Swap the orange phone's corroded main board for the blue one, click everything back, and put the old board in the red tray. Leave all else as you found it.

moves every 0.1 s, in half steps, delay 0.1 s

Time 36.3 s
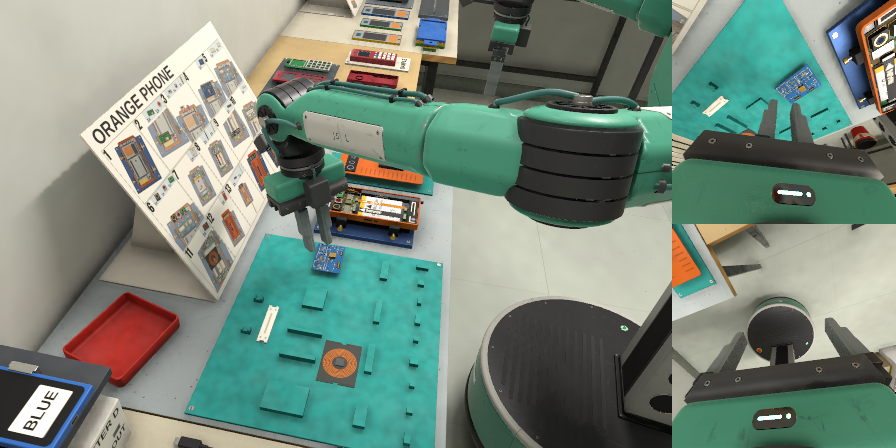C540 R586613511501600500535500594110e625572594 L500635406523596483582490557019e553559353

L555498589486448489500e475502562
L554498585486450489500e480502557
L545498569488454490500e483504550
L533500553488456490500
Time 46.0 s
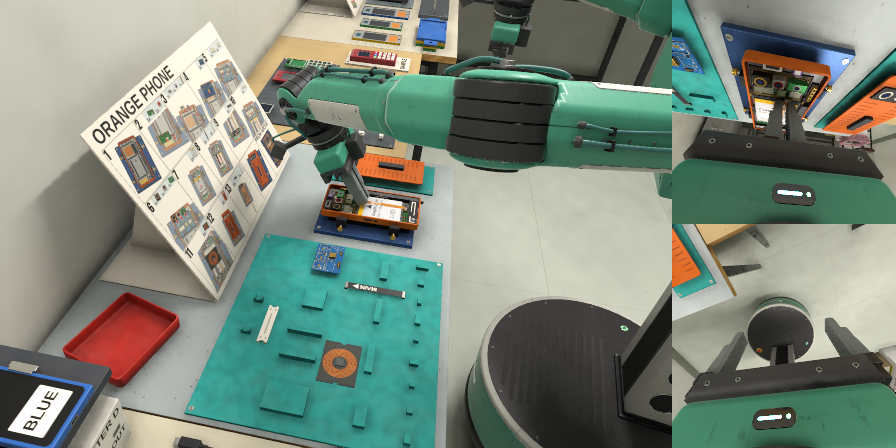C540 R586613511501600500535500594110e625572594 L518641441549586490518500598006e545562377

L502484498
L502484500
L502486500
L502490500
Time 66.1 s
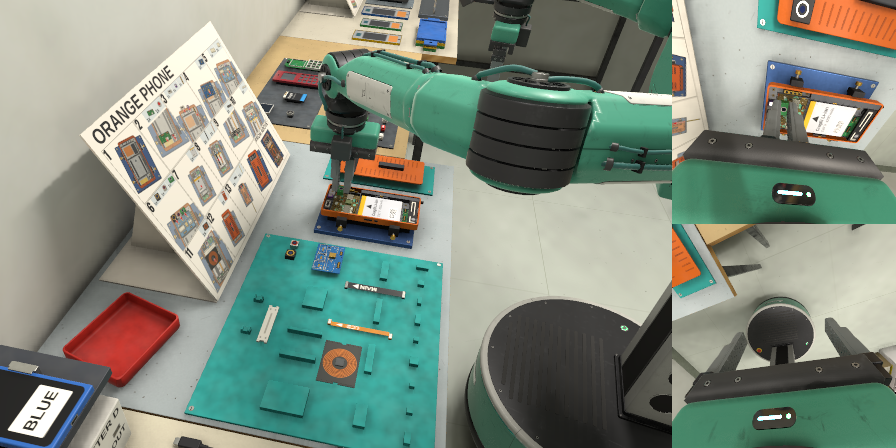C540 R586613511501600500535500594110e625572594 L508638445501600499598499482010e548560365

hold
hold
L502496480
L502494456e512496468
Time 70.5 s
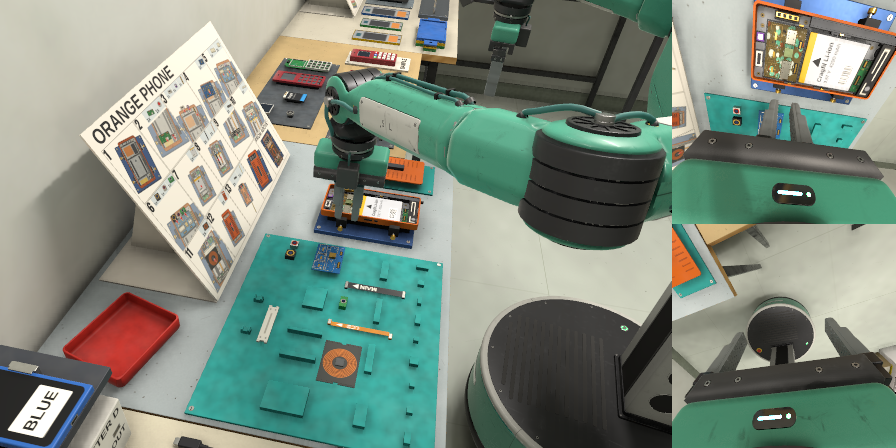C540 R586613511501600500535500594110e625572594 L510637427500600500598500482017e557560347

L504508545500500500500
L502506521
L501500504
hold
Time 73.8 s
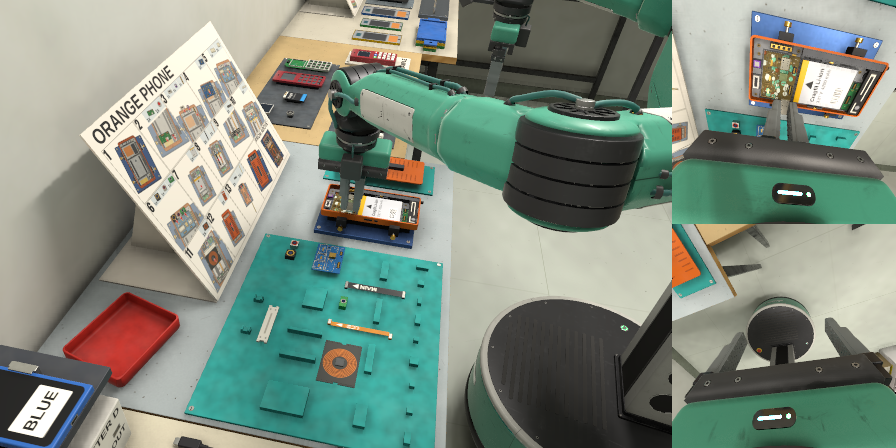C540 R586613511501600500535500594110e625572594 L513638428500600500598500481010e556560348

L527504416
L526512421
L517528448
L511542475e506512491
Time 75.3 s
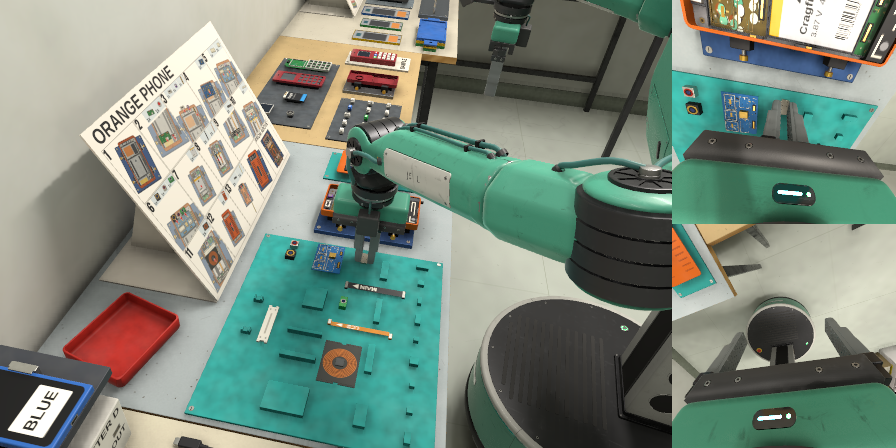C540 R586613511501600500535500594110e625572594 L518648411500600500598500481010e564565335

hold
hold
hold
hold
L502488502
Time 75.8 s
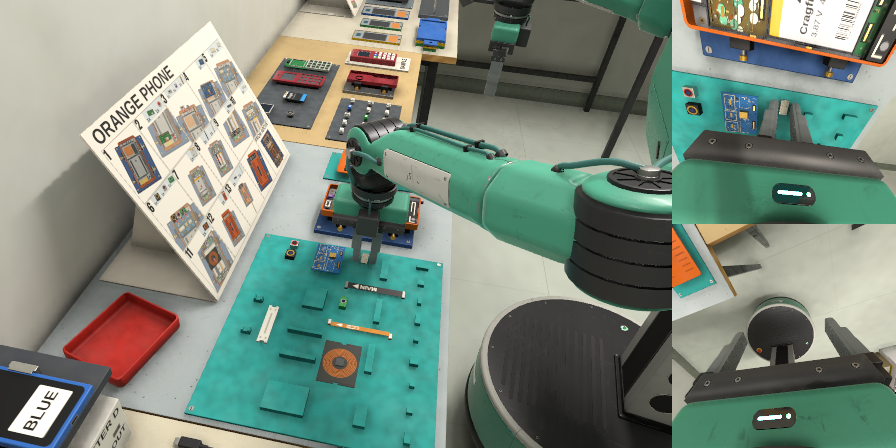C540 R586613511501600500535500594110e625572594 L518648411500600500598500481017e564565335

L502476502
L504460503
L503448509
L495456540e481478529
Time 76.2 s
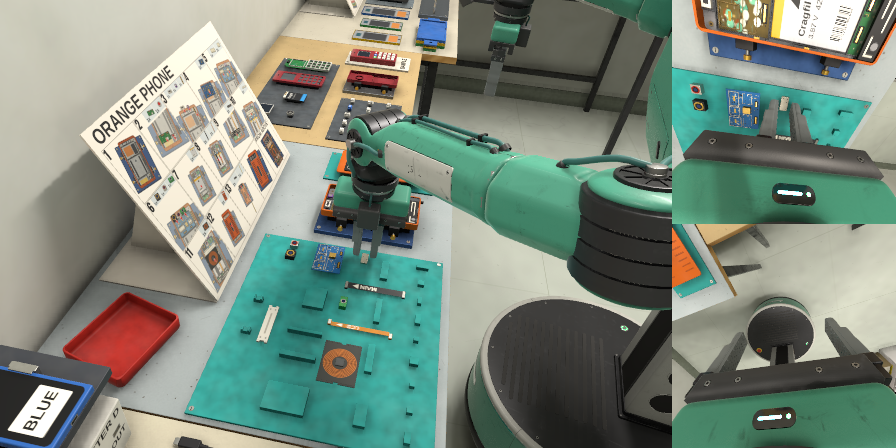C540 R586613511501600500535500594110e625572594 L518644411500600500598500481017e565564334

L489470571e461476558
L486484591e449486580
L487494597e450492585
L487498595e457492584
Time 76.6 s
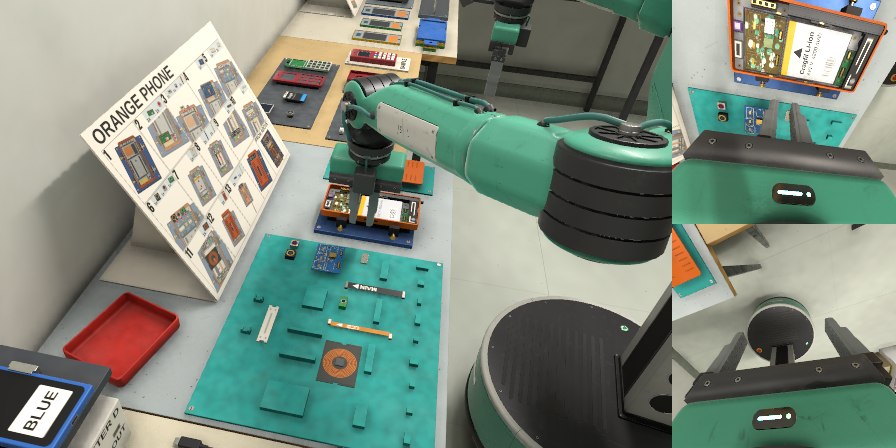C540 R586613511501600500535500594110e625572594 L515637424500600500598500481017e558560344

L488498587
L493504564
L495510540
L499506518
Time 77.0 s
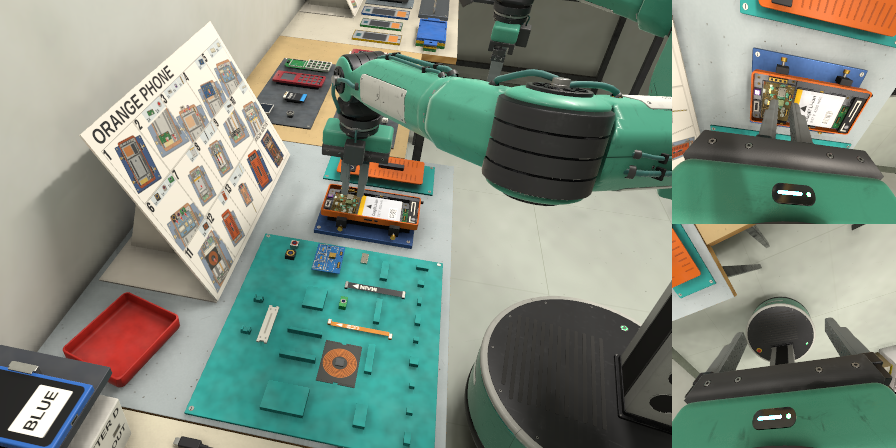C540 R586613511501600500535500594110e625572594 L512638443500600500598500482017e550559360

hold
hold
L502512498
L502524500498500500500
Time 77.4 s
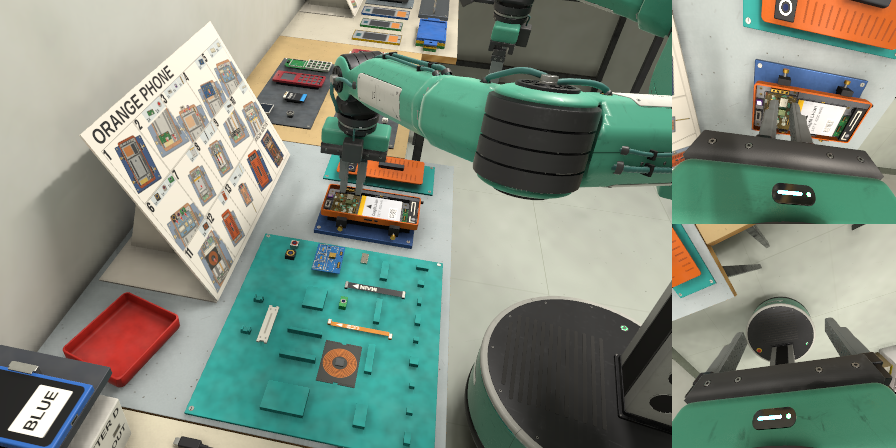C540 R586613511501600500535500594110e625572594 L512639445500600500598500481017e550559363

L500520500
L500506500
L502500498
L504500499500500500483
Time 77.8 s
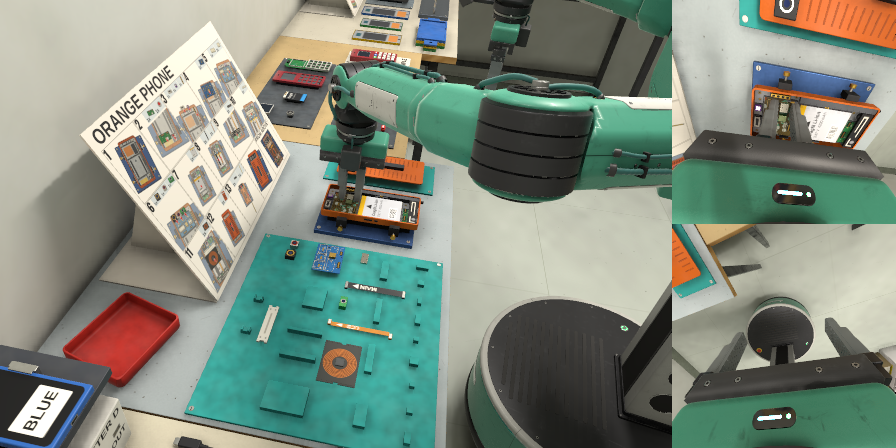C540 R586613511501600500535500594110e625572594 L512643445500600499598499481017e549561364

hold
L502500500
hold
hold
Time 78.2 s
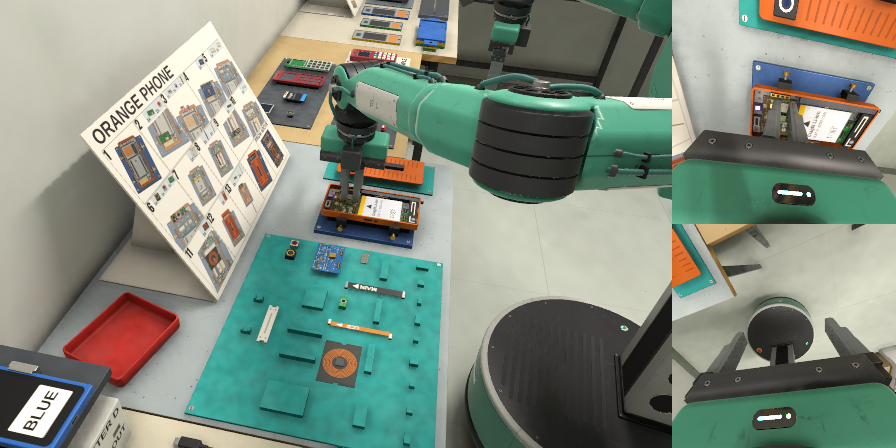C540 R586613511501600500535500594110e625572594 L512643445500600499598500481010e549561364

hold
L502498500
L502496500
L502490500
L502484500
L504482499
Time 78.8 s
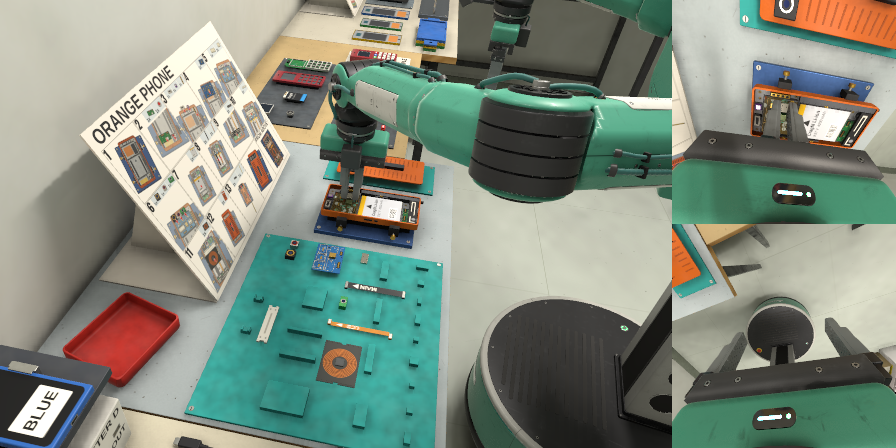C540 R586613511501600500535500594110e625572594 L512641445501600499598499481010e549561363

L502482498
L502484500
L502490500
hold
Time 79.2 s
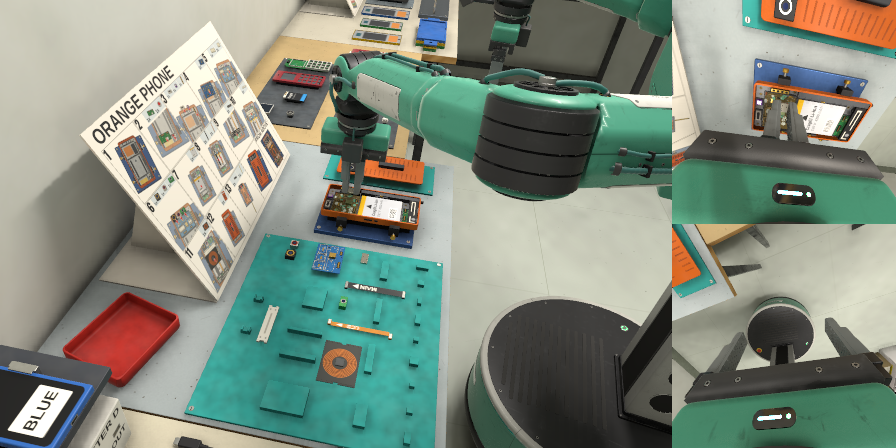C540 R586613511501600500535500594110e625572594 L512638445501600499598499481010e549560363

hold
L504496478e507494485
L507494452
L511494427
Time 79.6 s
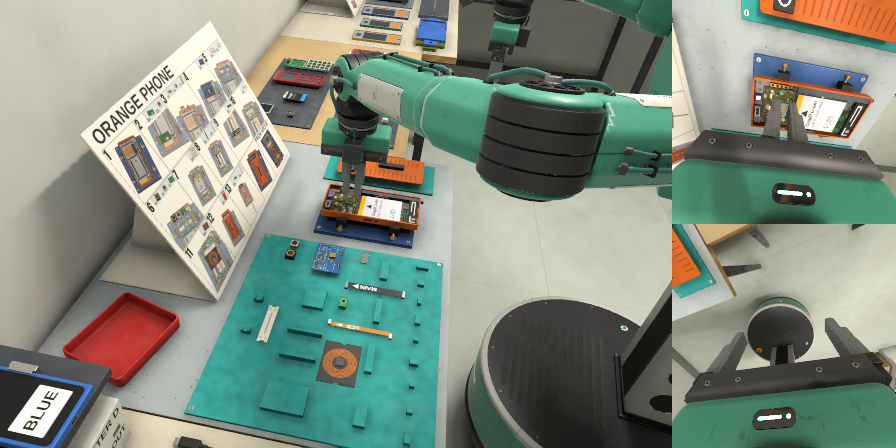C540 R586613511501600500535500594110e625572594 L512638442500600499598500481010e550559361

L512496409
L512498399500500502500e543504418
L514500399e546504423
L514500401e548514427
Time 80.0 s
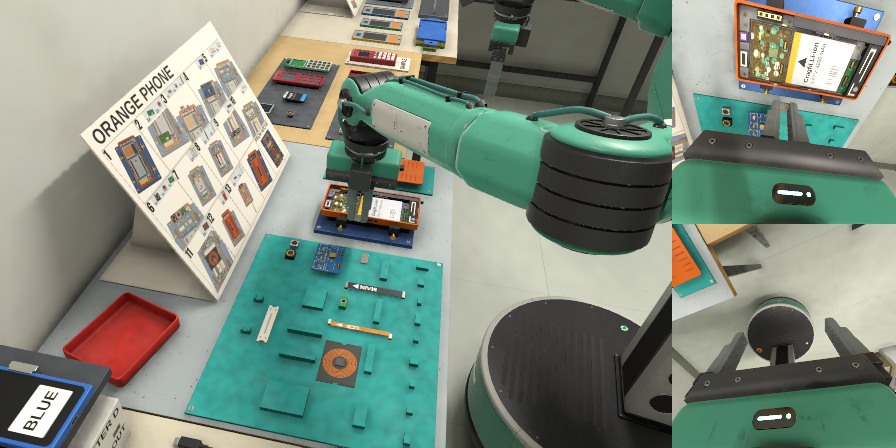C540 R586613511501600500535500594110e625572594 L515638421499600500598501481010e558560345

L512508409e546516435
L509528437500500500500e529516461
L504546468
L502542490
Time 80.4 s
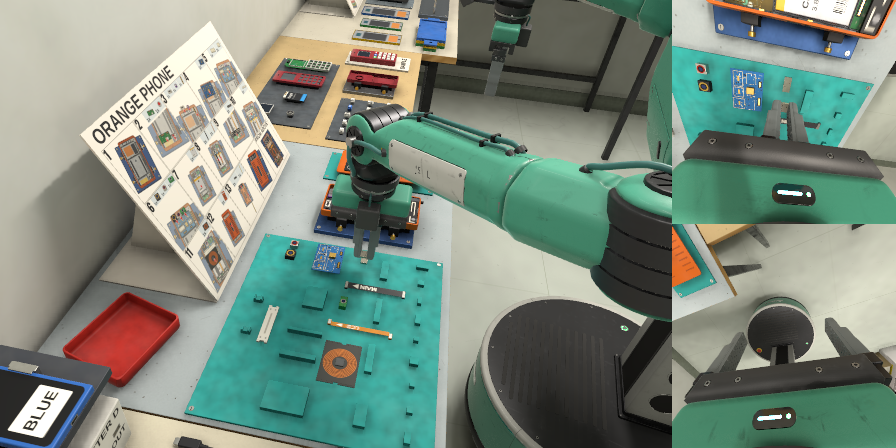C540 R586613511501600500535500594110e625572594 L517642404499600500598501481010e568563331

L502526500
L504514503
L502508500
L502502500
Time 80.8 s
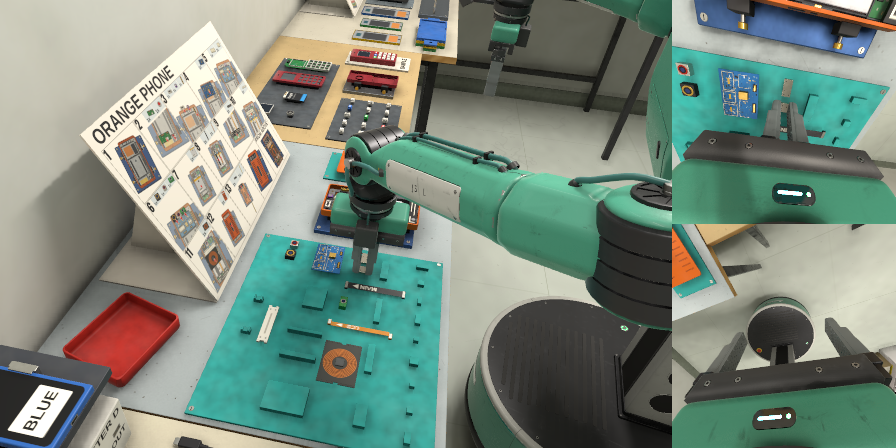C540 R586613511501600500535500594110e625572594 L517648404500600500598500481010e568566330

hold
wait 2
L502498500500500500510
L502498500500500500507
hold
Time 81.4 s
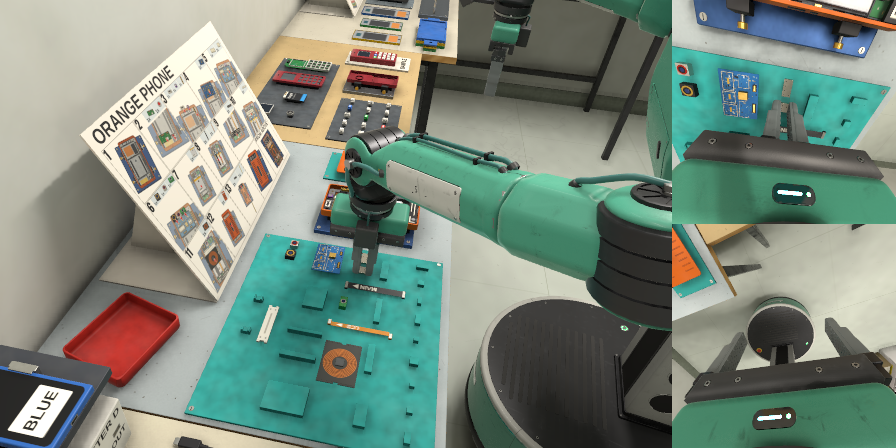C540 R586613511501600500535500594110e625572594 L517648404500600500598500481011e568566330

hold
hold
hold
L502488500
L502476500
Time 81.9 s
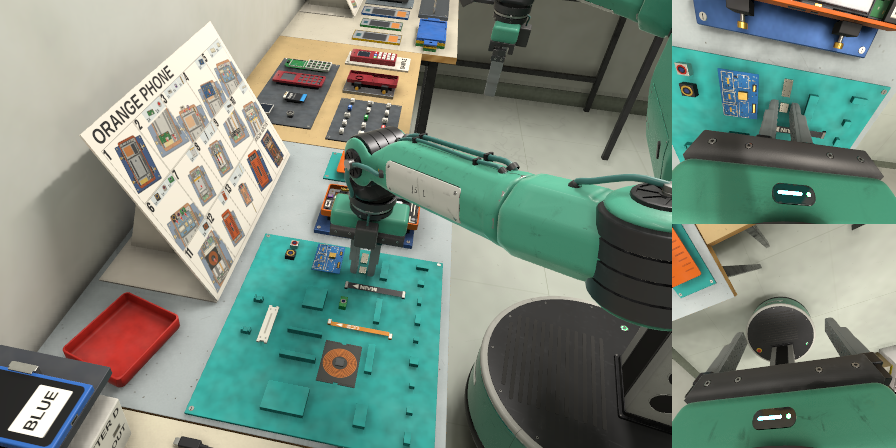C540 R586613511501600500535500594110e625572594 L517648404500600500598500481017e568566330

L501456504
L502446513
L496456544e476476532
L490472579e455474561
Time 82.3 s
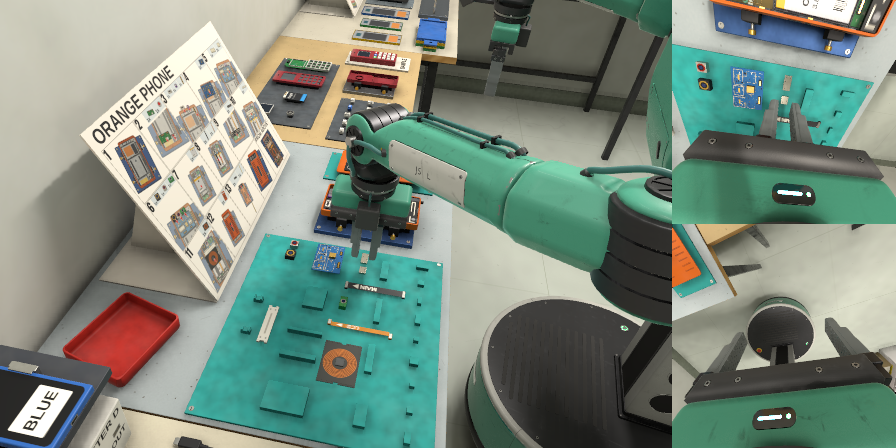C540 R586613511501600500535500594110e625572594 L516639406499600500598501481017e568564330

L489486598e445482578
L488496601e446490584
L488498601e450492588
L489500594
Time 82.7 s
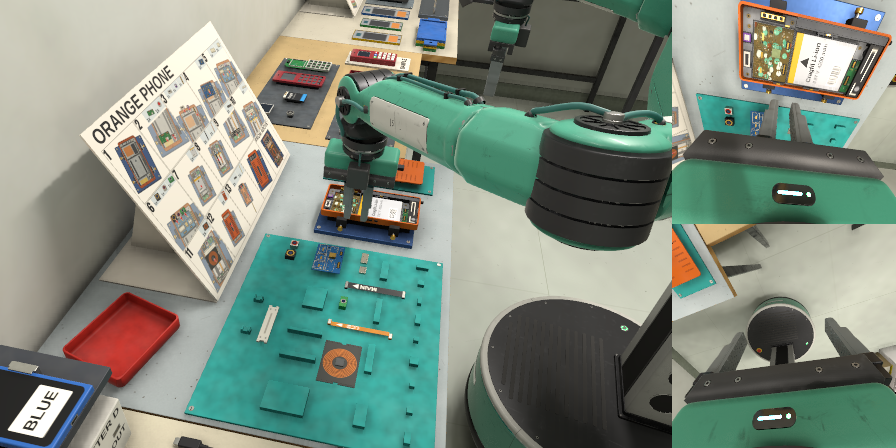C540 R586613511501600500535500594110e625572594 L513637430500600499598500481017e555559350

L494504570
L496508544
L499506518
L501502504500500500500
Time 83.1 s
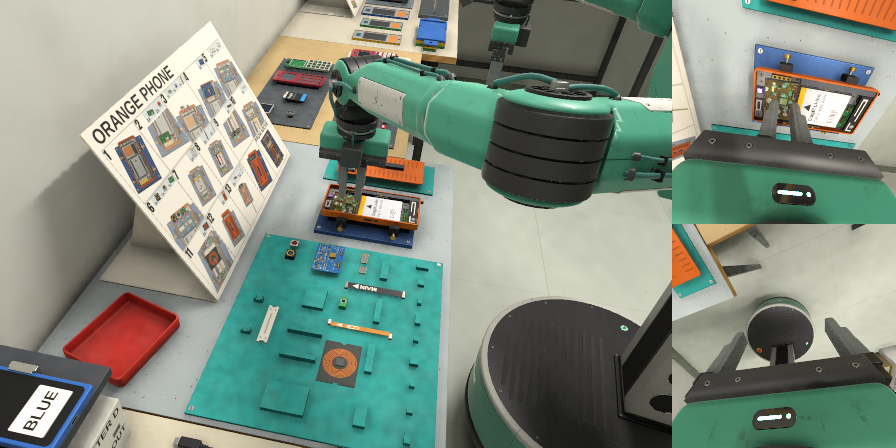C540 R586613511501600500535500594110e625572594 L511639441500600499598500481017e551559359

hold
hold
L502510500
L502520498
L500516498
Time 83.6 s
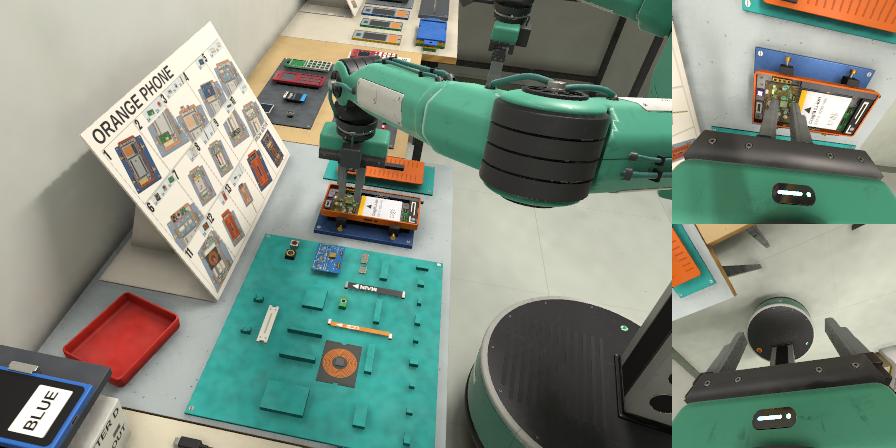C540 R586613511501600500535500594110e625572594 L511640441500600499598500481017e550560360

L500506500
hold
hold
L502498500500500500483
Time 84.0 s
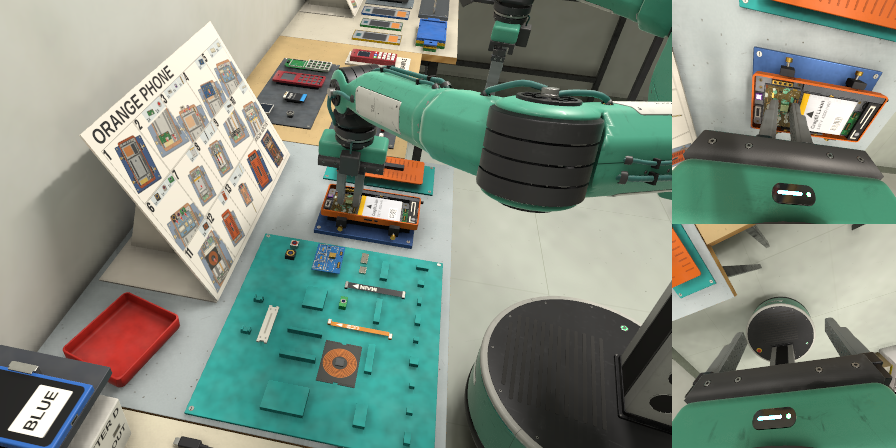C540 R586613511501600500535500594110e625572594 L511642441500600499598500481017e550561360

hold
hold
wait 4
L502494498
L502490498
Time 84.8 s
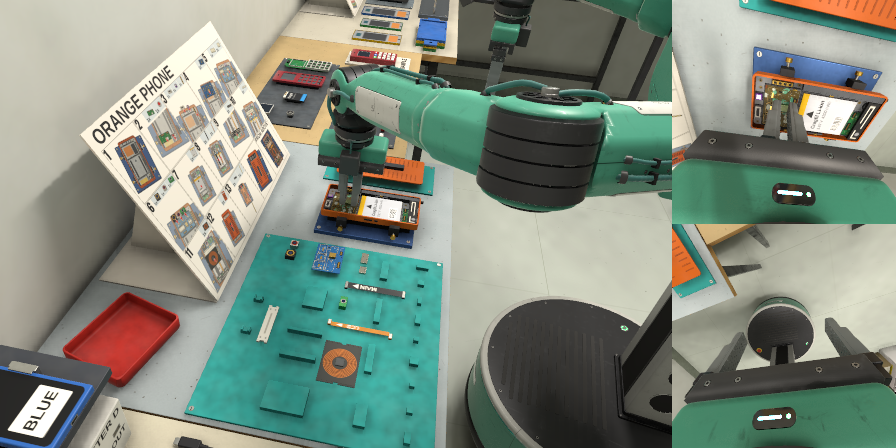C540 R586613511501600500535500594110e625572594 L511642441500600499598500481010e550561360

L502486500
L502482500
L502480500
L502482500
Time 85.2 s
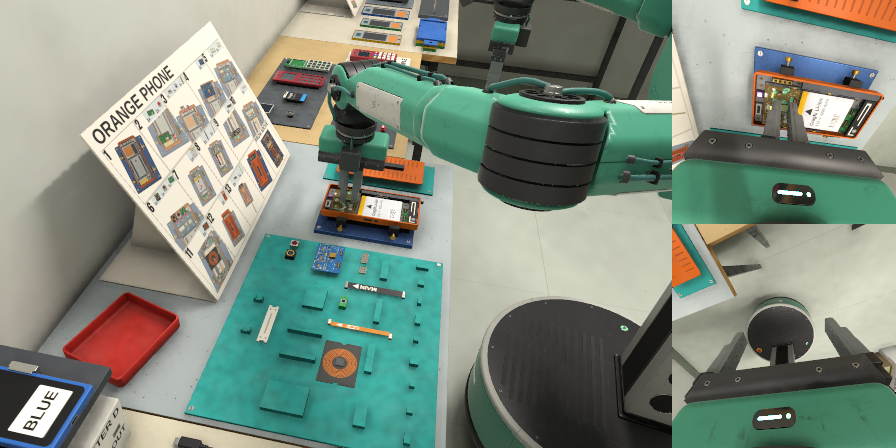C540 R586613511501600500535500594110e625572594 L511639441500600499598500481010e551560360

L502488500
Le499494504
hold
hold
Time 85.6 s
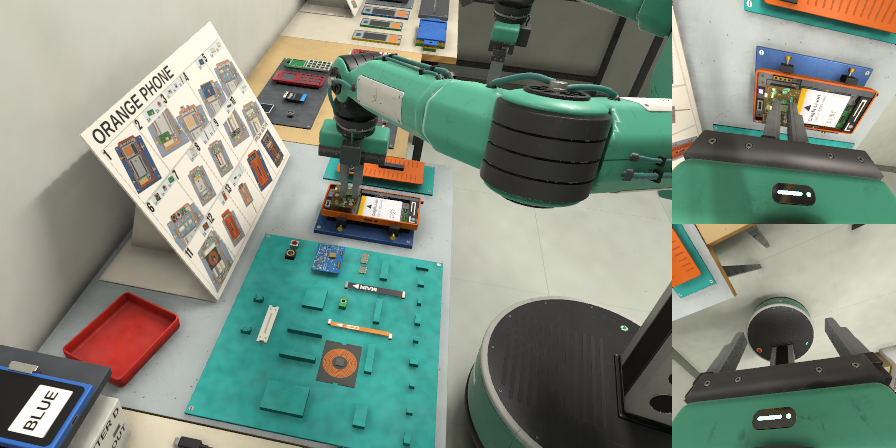C540 R586613511501600500535500594110e625572594 L511638441500600499598500481010e551559360

L493496482
L480494462
L466496441
L456498427e514506468
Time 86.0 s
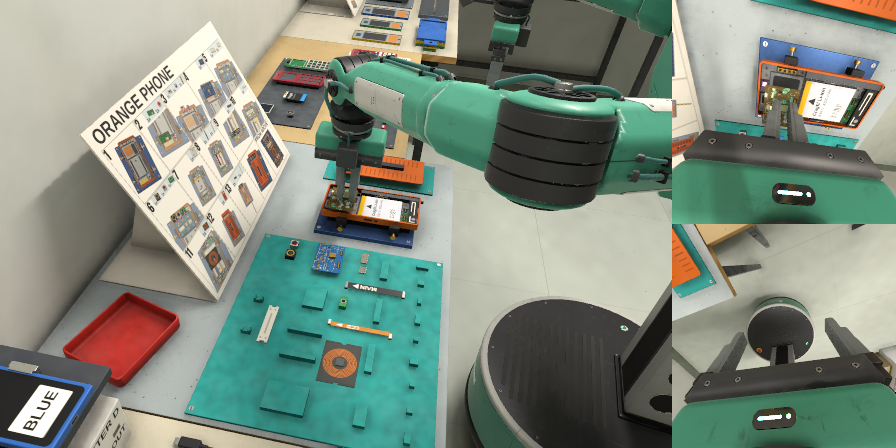C540 R586613511501600500535500594110e625572594 L509637437500600499598500481010e552559357

L451498420500500502500e516502466
L451496420
L451496420
L451498420
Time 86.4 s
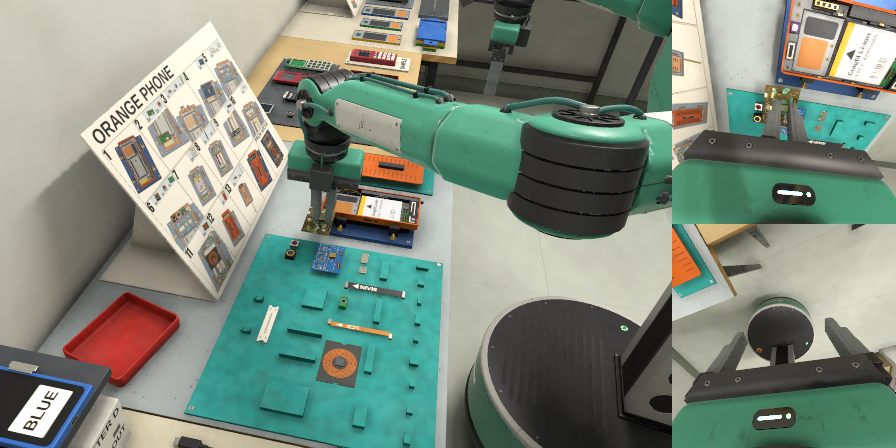C540 R586613511501600500535500594110e625572594 L498637420500600500598500481010e555561349

L453504420500500502500e509506483
L458512427
L472526452
L486542477
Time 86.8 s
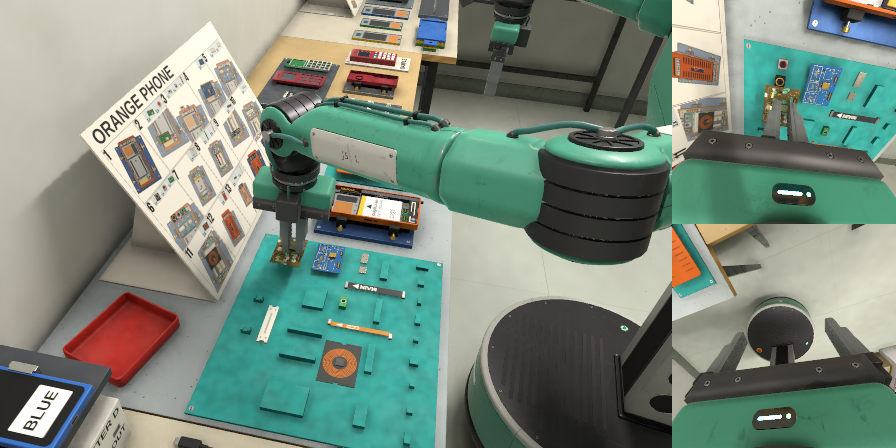C540 R586613511501600500535500594110e625572594 L487639401499600500598501481010e558564344

L497538493
L502526500
L504514501
L504508501
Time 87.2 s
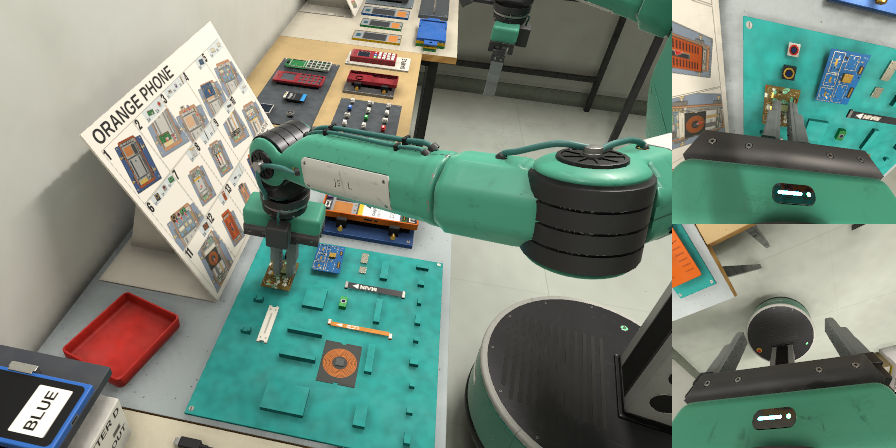C540 R586613511501600500535500594110e625572594 L486647399499600499598501481010e557567344

L502504500
hold
hold
L502500502
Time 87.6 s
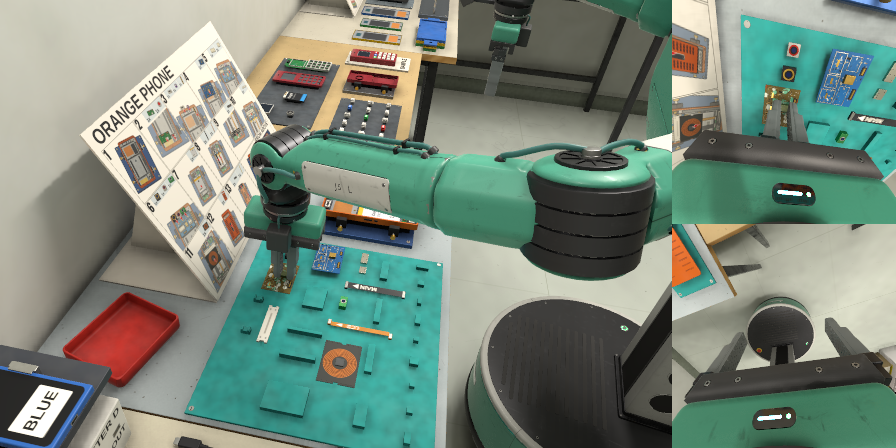C540 R586613511501600500535500594110e625572594 L486648399499600499598501481010e557567344

L502498502500500500510
L502498500500500500507
hold
hold
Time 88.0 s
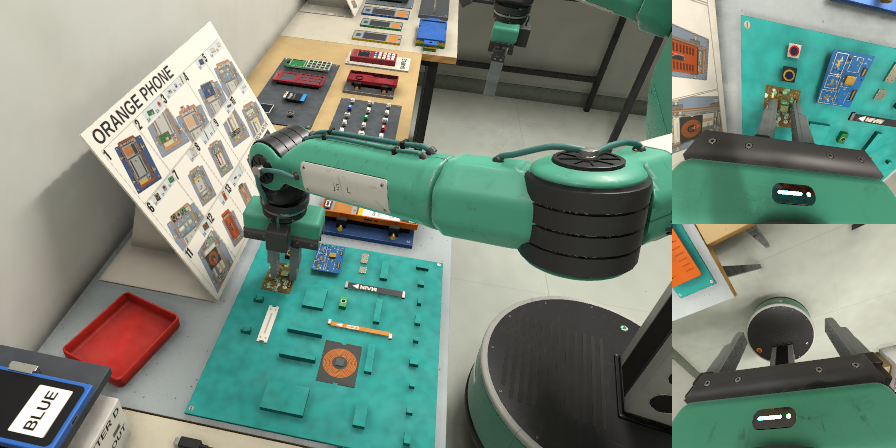C540 R586613511501600500535500594110e625572594 L486648399500600499598500481017e557567345

hold
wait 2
L502490502
L504480503
L506462503
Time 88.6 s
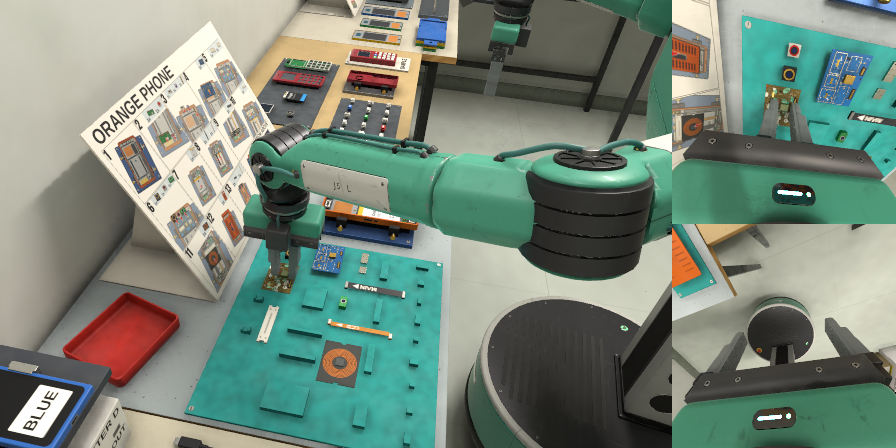C540 R586613511501600500535500594110e625572594 L485647400499600499598501481017e557567344

L513448504e505476497
L539456519
L567472534500498500500
L578494540
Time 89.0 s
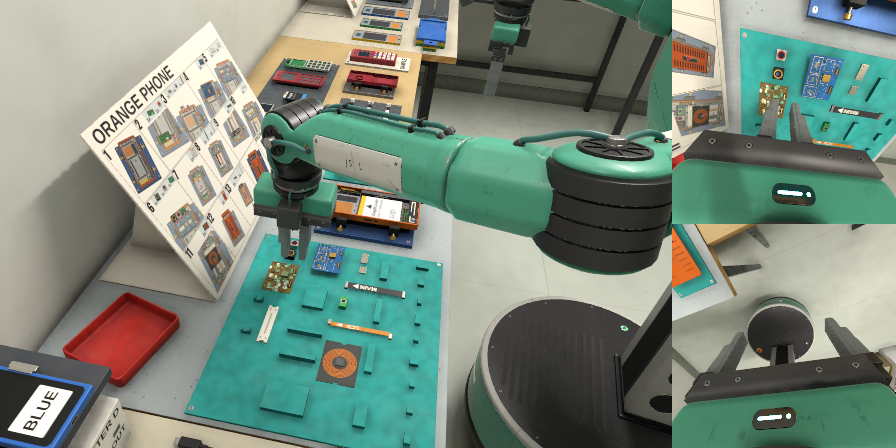C540 R586613511501600500535500594110e625572594 L491638402499600500598501481017e559563342

L573512537500498498503
L548526525
L522530512
L508518503
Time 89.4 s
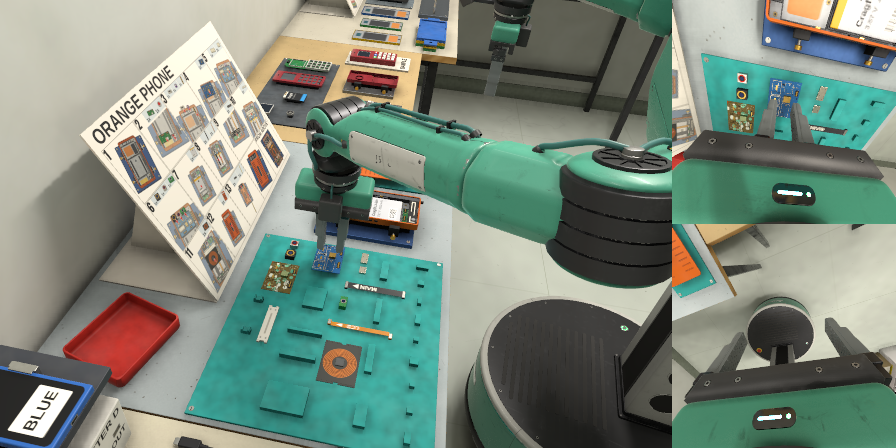C540 R586613511501600500535500594110e625572594 L504643409500600500598500483020e561564339

hold
L502498500
hold
hold
L504504501500498500500e497496506
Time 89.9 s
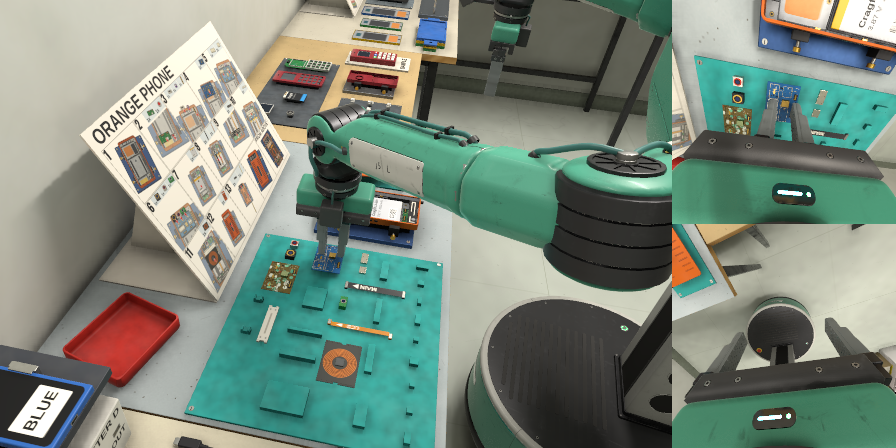C540 R586613511501600500535500594110e625572594 L504644409500600500598500483020e561564339

L506512501
L506510503500498500500
L504506503
hold
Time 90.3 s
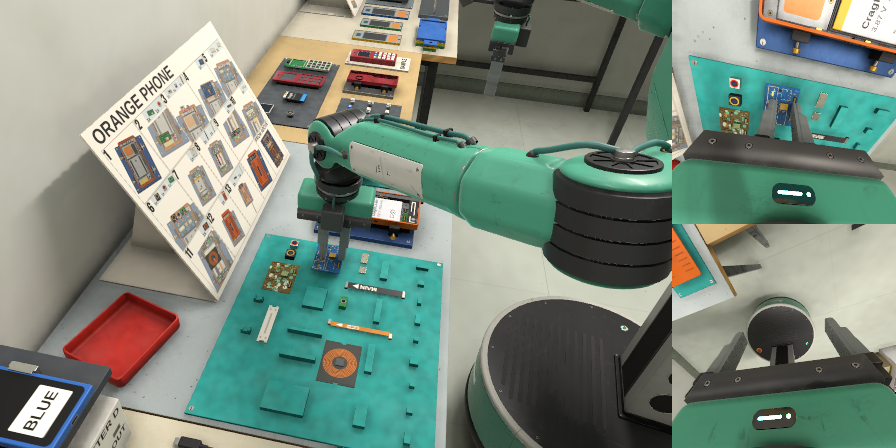C540 R586613511501600500535500594110e625572594 L504646409500600500599500484020e561564340

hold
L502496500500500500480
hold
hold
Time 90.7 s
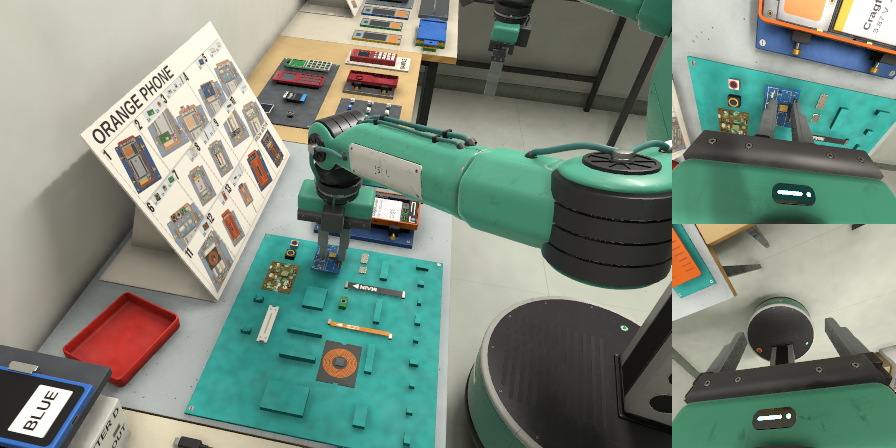C540 R586613511501600500535500594110e625572594 L504646409500600500599500484010e561565340

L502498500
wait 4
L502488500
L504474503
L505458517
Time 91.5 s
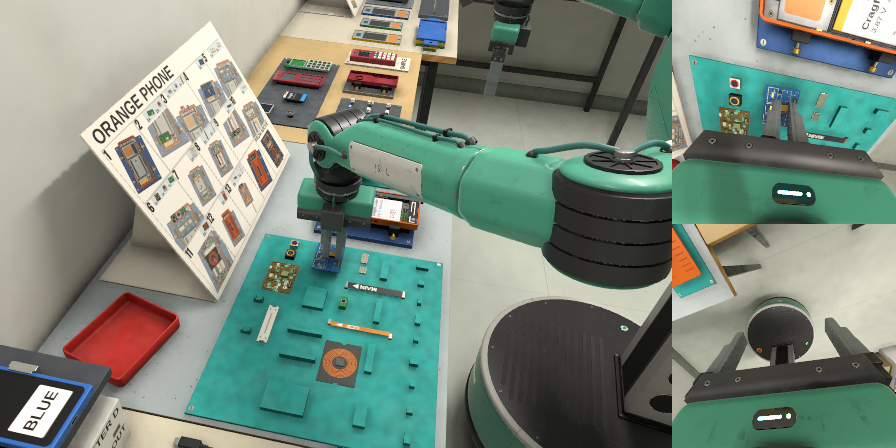C540 R586613511501600500535500594110e625572594 L504645409500600500599500484010e561564340

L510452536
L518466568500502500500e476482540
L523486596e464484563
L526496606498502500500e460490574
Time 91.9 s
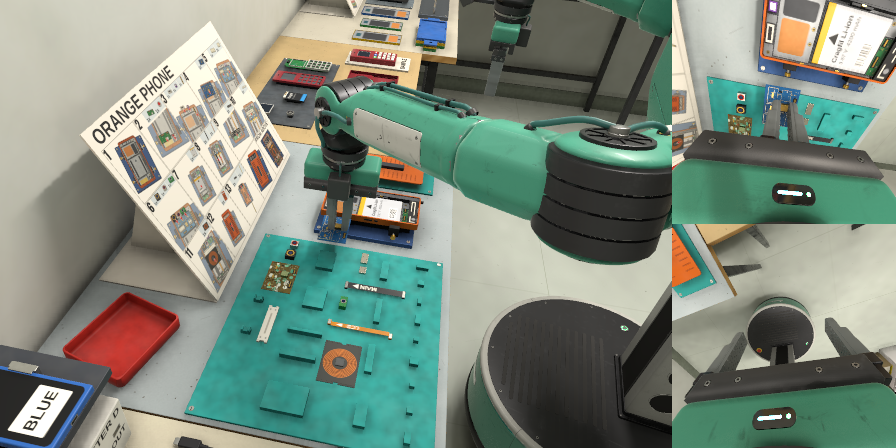C540 R586613511501600500535500594110e625572594 L507637420500600500599500483010e559561343

L524500602500504500500e465492573
L519506575
L512510545
L507506519
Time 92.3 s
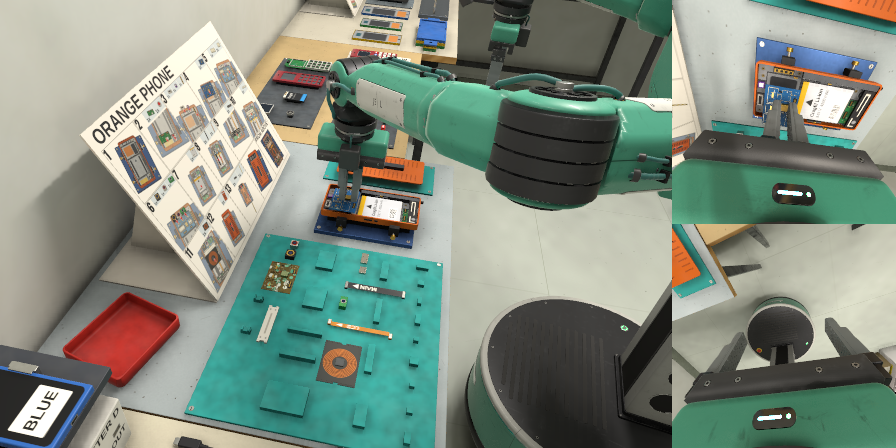C540 R586613511501600500535500594110e625572594 L511638439500600500598500482010e551559358

L503502505500500500500
hold
hold
L502504500500500502500
L502508500
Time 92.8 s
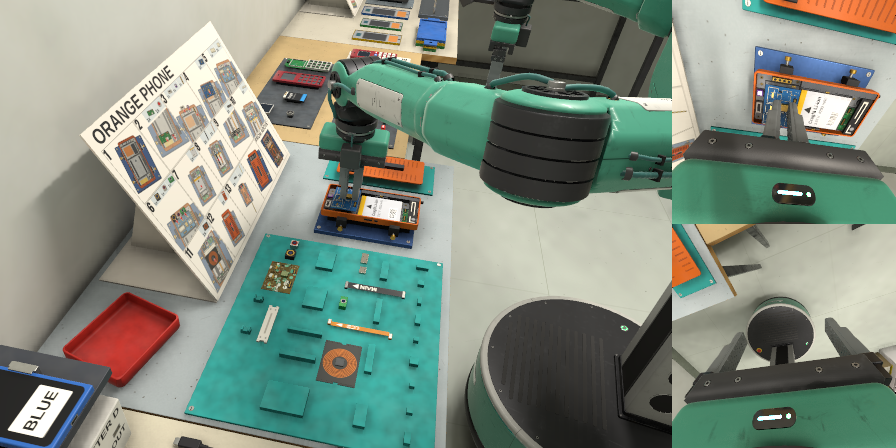C540 R586613511501600500535500594110e625572594 L511639441500600500598500482010e551560360

L502510500
L502506500
L502502500
L502500500
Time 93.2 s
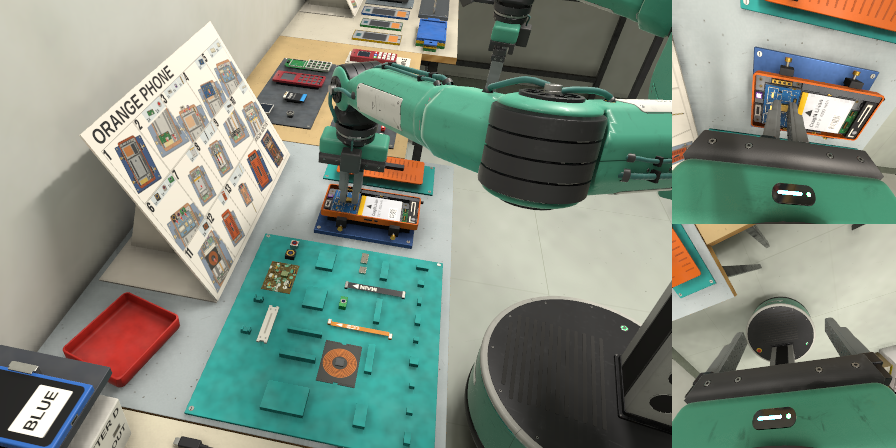C540 R586613511501600500535500594110e625572594 L511641441500600500598500482010e550561360

hold
hold
L500500500500500502500
hold
L502500498500500502500
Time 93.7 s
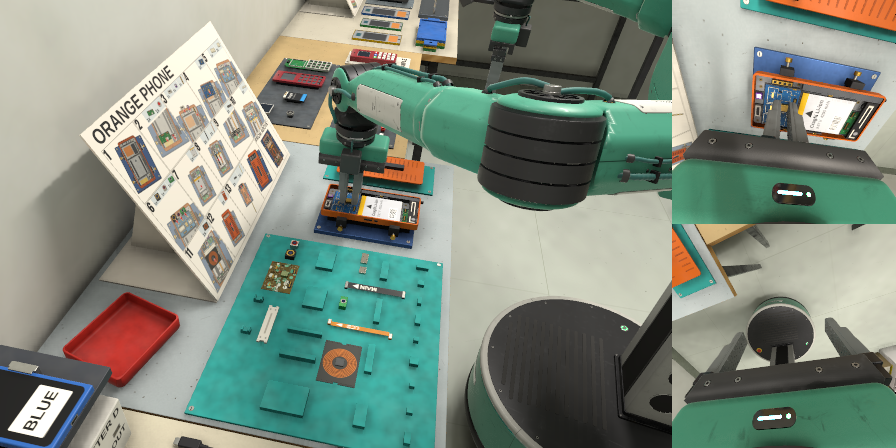C540 R586613511501600500535500594110e625572594 L511642441499600499598501482010e550561360

L504502499
L502502498
L502502500
hold
hold
